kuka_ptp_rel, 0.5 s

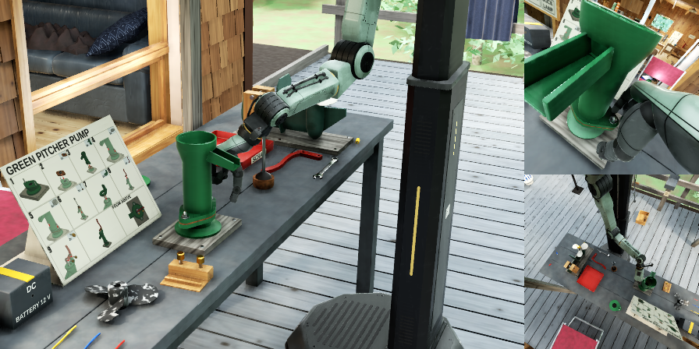R joints -72 7 79 -31 -60 78, 318 492 874, -4 24 -97, 99 15 0, 46, tips 19 12 147, 20 100 148, 8 53 89, -13 48 79. Torso joints 843. Base. Camera -607 2273 1761, 38 -84 -38, -91 -41 1

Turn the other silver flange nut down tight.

PTP_REL {A1 2.44, A2 0.09, A3 2.51, A4 1.79, A5 -1.00, A6 -3.93}
GRIP(28.7)
SET_thumb({thumb_x 2.9, thumb_y 12.3, thumb_z -19.0})
SET_index({index_x 2.4, index_y -12.3, index_z -18.3})
